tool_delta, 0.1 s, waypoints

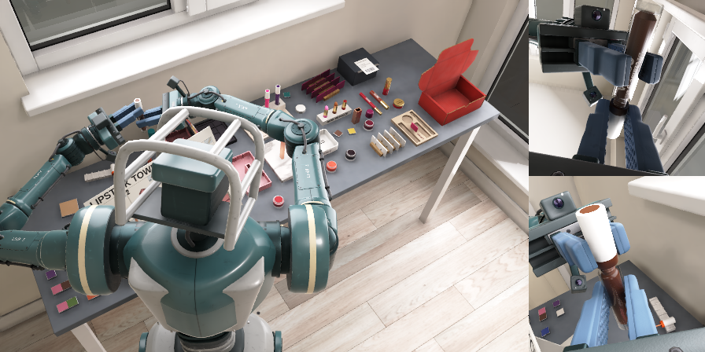R -318 1033 973, -95 29 -11, -11 0 99, 16. L -323 985 970, 80 -24 55, -57 0 82, 16. Base. Camera 1366, 2 80 60, 100 -2 0

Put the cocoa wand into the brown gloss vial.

R500499500501501500485 L500500498499500499484 B500500500
